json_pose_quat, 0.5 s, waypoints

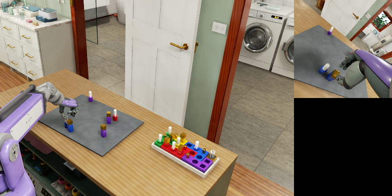R 483 395 112, 1 0 -100, 99 14 1, 25, tips 15 28 122, 24 67 123, 6 67 123, -8 31 78, -18 32 70. Base. Camera 9 -794 982, 55 66 -52, 78 -62 5
{"arm": {"position": [0.483, 0.395, 0.112], "rotation": [0.001, 0.656, 0.754, 0.003], "gripper": 0.025, "thumb": [0.015, 0.028, 0.122], "index": [0.024, 0.067, 0.123], "middle": [0.006, 0.067, 0.123], "ring": [-0.008, 0.031, 0.078], "little": [-0.018, 0.032, 0.070]}, "base": [0.000, 0.000, 0.000]}

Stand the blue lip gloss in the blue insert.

{"arm": {"position": [0.482, 0.396, 0.089], "rotation": [-0.001, 0.656, 0.755, -0.001], "gripper": 0.030, "thumb": [0.015, 0.025, 0.122], "index": [0.024, 0.070, 0.123], "middle": [0.006, 0.070, 0.123], "ring": [-0.008, 0.031, 0.077], "little": [-0.018, 0.032, 0.071]}}
